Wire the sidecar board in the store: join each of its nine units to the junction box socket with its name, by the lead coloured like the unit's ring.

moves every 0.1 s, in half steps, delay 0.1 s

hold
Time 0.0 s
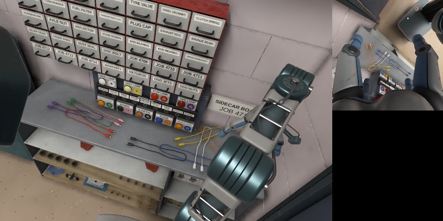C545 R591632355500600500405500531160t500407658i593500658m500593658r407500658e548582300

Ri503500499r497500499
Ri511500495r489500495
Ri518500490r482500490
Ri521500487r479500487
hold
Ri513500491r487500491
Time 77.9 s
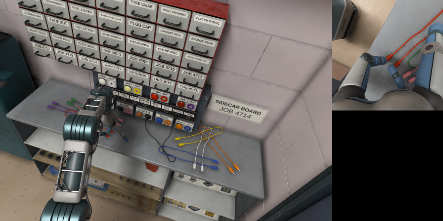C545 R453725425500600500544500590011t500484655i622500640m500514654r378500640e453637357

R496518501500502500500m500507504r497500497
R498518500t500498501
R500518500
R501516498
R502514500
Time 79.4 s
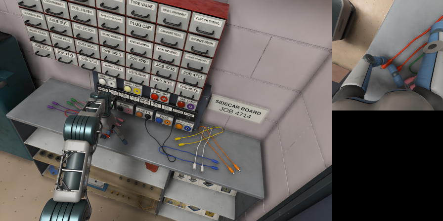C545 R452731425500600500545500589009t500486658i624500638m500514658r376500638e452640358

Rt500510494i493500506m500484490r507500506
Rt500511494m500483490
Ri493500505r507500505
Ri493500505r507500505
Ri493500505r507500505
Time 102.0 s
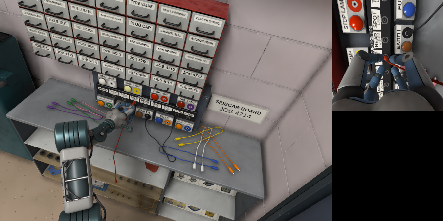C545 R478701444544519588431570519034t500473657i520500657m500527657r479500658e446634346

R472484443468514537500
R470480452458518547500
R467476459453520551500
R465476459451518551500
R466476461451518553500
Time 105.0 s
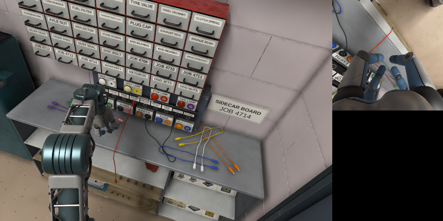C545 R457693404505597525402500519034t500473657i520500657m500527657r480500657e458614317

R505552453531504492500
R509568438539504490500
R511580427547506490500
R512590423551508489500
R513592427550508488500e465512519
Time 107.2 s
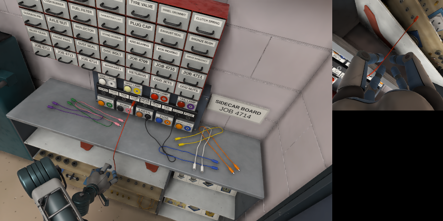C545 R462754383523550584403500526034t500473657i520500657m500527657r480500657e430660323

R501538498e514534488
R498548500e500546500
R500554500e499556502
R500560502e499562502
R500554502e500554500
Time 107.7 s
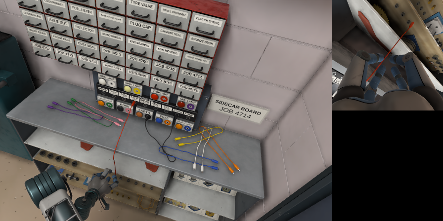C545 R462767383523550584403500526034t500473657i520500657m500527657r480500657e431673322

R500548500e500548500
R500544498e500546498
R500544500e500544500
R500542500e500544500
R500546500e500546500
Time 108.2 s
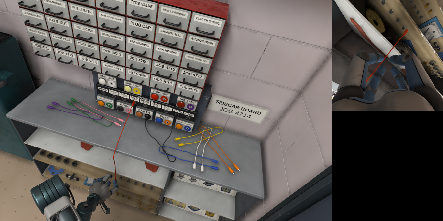C545 R462778383523550584403500526034t500473657i520500657m500527657r480500657e431683322

R500546500e500546500
R500546500e500546500
R500544500e500546500
R500546500e500546500
R500544500e500546500
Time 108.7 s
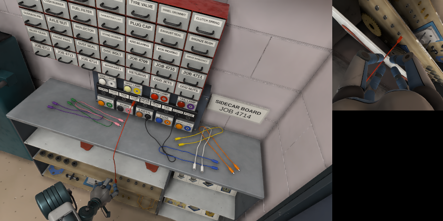C545 R462792383522550584403500526034t500473657i520500657m500527657r480500657e431698322

R500544500e500544498
R500540500e501540498
R500532500e503532497
R500522500
Re500512500
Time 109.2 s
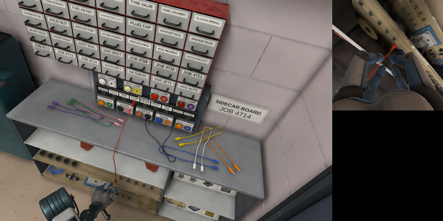C545 R462801383522550584403500526034t500473657i520500657m500527657r480500657e431706322

R500502500
hold
hold
hold
R500502500
R500508500
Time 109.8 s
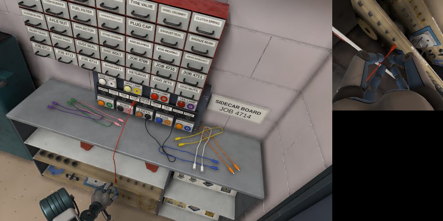C545 R462802383522550584403500526034t500473657i520500657m500527657r480500657e431707322

R500522500e500524500
R500538500e501538498
R500550500e501550498
R500554500e498556500
R500556500e497558503
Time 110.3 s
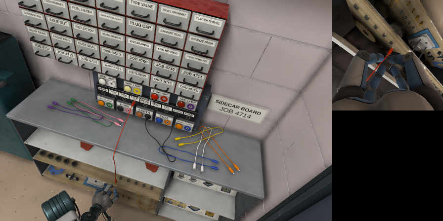C545 R462809383523550584403500526034t500473657i520500657m500527657r480500657e431715322

R500550500e498552500
R500542500e501542498
R500528500e503528497
R500514500
hold
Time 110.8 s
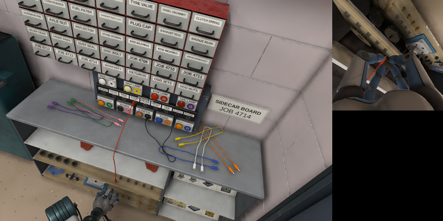C545 R462822383522550584403500526034t500473657i520500657m500527657r480500657e431727322

R500500500
hold
hold
R499500496508500500500
R497498495519502502500
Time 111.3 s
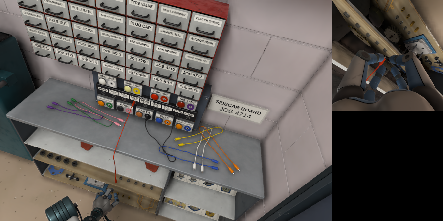C545 R462822383522550584403499526034t500473657i520500657m500527657r480500657e431727322

R493498489532504503500
R490496486542504502500
R490496486542504502500
R491498488538504503500
R494498491530502503500
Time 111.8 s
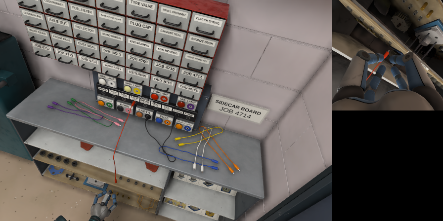C545 R460820380525519595405488528034t500473657i520500657m500527657r480500657e429752307

R498496492521502501500e554542433
Re535522456
R498498499504500499500
hold
hold
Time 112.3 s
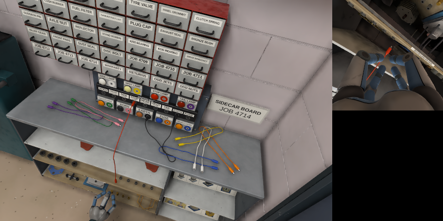C545 R460819379526510596405485527034t500473657i520500657m500527657r480500657e436758297

Ri514500505r487500505
Ri587500494r414500493
Ri596500485r404500485
Ri579500479
Ri537500481
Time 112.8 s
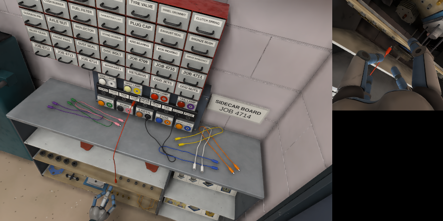C545 R460819379526510596405485527034t500473657i605500652m500527657r394500652e436758298

Ri515500490r486500490
Ri509500493r490500492
Ri507500494
Ri504500496
R502504510502500500500
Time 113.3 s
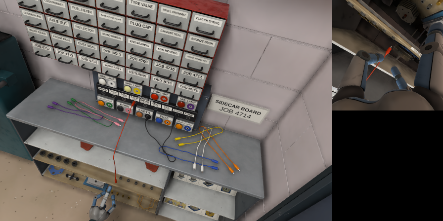C545 R460819379526510596405485527034t500473657i623500639m500527657r377500639e436758298

R505508521506500501500
R506510533510498500500e527538508
R508512541512498499500e534548506
R511512543512500499500e530544513
R510510541508500500500e524538515
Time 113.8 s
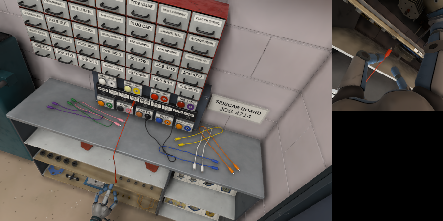C545 R461821387526502597405483526034t500473657i624500638m500527657r376500638e440765300

R509506535506500499500e523526509
R508504531e519512510
R507500529
R507502529500498502500
R507500529
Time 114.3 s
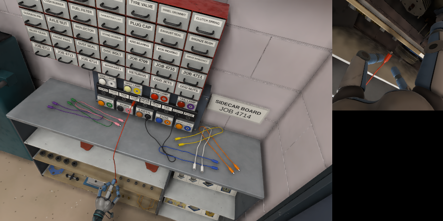C545 R464822397526498597405482525034t500473657i624500638m500527657r376500638e446771304

R507500527
R506500525
R505500521
R505500513
hold
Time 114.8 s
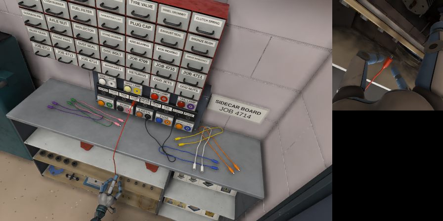C545 R465822403526499597405482525034t500473657i624500638m500527657r376500638e448771308

hold
Rt500502500m500498500
Rt500505500m500495500
Rt500505500
Rt500505500m500495500
Rt500505500m500495500
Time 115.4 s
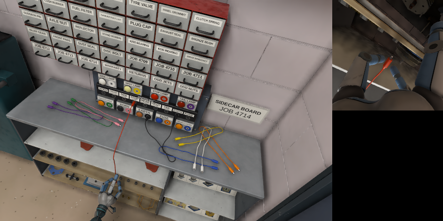C545 R465823403525499597405482525026t500478658i624500638m500523657r376500638e448771309

Rt500505500m500495500
Rt500505500m500495500
Rt500505500m500495500
Rt500505500m500495500
Rt500505500m500495500
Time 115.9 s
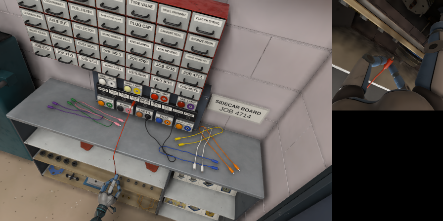C545 R465823403525499597405482525012t500485658i624500638m500516658r376500638e448771309

Rt500504498i499500501m500494497
Rt500507495i496500503m500487492r503500503
Rt500511492i494500505m500481488r507500506
Ri493500505r507500506
Rt500512494i493500505r507500506
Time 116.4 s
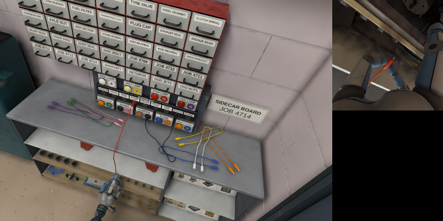C545 R465823403525499597405482525008t500487657i620500641m500514657r380500642e448771309

Ri493500505m500483491r507500505
Rt500511495i494500504r507500505
Ri495500504r507500505
R497496497496500499500i495500504r507500505
R496492491489500499500i495500503m500482490r507500505
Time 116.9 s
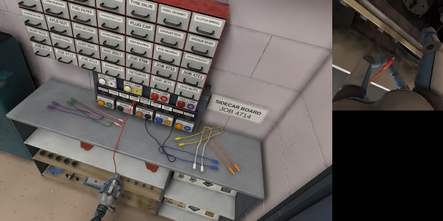C545 R465823403525499597405482525008t500487657i611500647m500514657r390500649e448771309

R495486481479498497500i493500504r504500503
R495480472470498497500i493500504r501500500
R492472467464498496500r497500498
R491470463460498496500
R491474465462498495500i496500503r497500498
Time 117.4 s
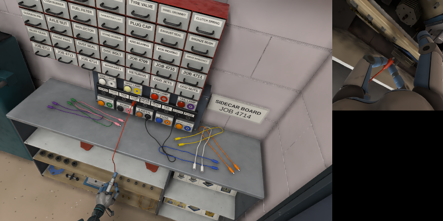C545 R463818396524521595404491526008t500487657i603500653m500514657r393500652e445750309

R493480471468498496500
R493486481477500497500i495500503
R495490487484500500500
R498494492490500500500
hold
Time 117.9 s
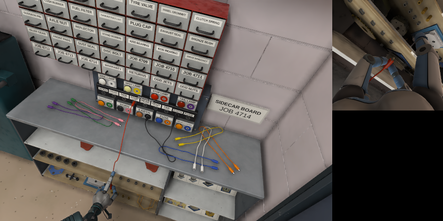C545 R462814390524542588403500526008t500487657i598500656m500514657r391500650e445726308

hold
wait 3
R499500502
hold
hold
hold
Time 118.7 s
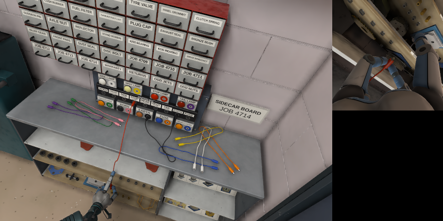C545 R461814390524542587404500526008t500487657i597500656m500514657r391500650e445725308

R500496500
R500490500e504492493
R500482500e503484495
R500474500e500474500
R500466500e500466500
R502456500e501458498
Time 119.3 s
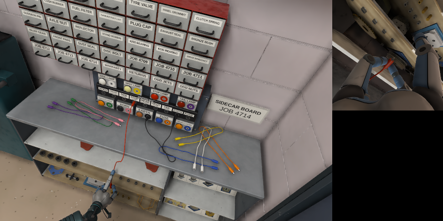C545 R461809390524542587403500526008t500487657i597500656m500514657r391500650e446719307

R502450500e501452498
R500450500e500450500
R500454500e500454500
R500454500e498454500
R500452500e498452500
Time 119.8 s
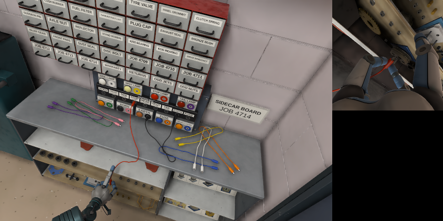C545 R462796390524542587404500526008t500487657i597500656m500514657r391500650e446706307

R500454500e500454500
R500456500e500458498
R500456500e500458498
R500454500e498454500
R500454500e500454500
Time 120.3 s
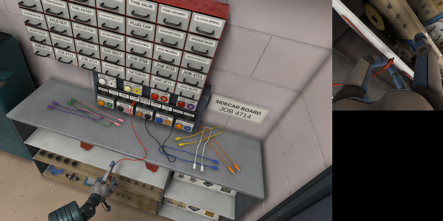C545 R461785390524542587404500526008t500487657i597500656m500514657r391500650e446696307

R500456500e500458498
R500456500e498460500
R500458500e498458500
R500458500e500458500
R500456500e500458500
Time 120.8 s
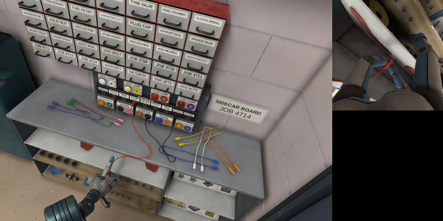C545 R461773390524542587404500526008t500487657i597500656m500514657r391500650e446684307

R500466500e498466500
R500466500e500466500
R500460500e500462498
R500456500e500456500
R500456500e500456500
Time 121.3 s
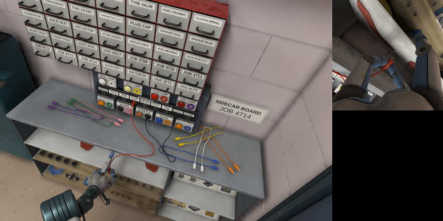C545 R461763390524542587404500526008t500487657i597500656m500514657r391500650e446674307

R500460500e498460500
R500458500e500458500
R500456500e500456500
R500456500e500456500
R500462500e498462500
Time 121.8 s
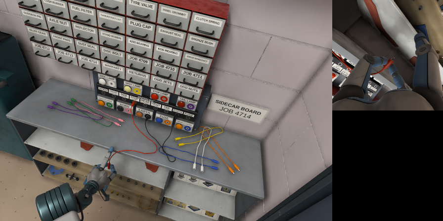C545 R461750390524542587403500526008t500487657i597500656m500514657r391500650e446660307

R500470500e497470503
R502480500e497480505
R500488500e500488500
hold
R500496500
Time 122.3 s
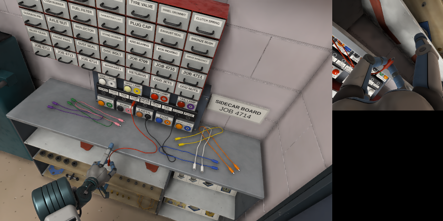C545 R462744390524543587404500526008t500487657i597500656m500514657r391500650e446655307

hold
hold
R500488498494500501500
R499474496486500503500
R498456490475500506500
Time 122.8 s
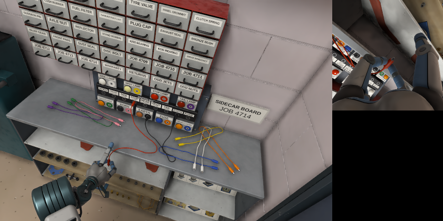C545 R461742390523547585404500526008t500487657i597500656m500514657r391500650e448650307

R497440488463500509500
R496424484454502513500
R492418483449504519500
R478424487457516525500
R467438492466534531500
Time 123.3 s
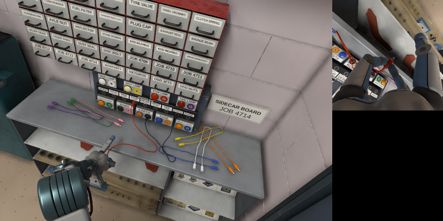C545 R460726385518575563404498530008t500487657i597500656m500514657r391500650e460626300

R456460498480550534500
R453474501490560535500
R451482504495564536500
R451482504496564534500
R451484504496564534500e483510516
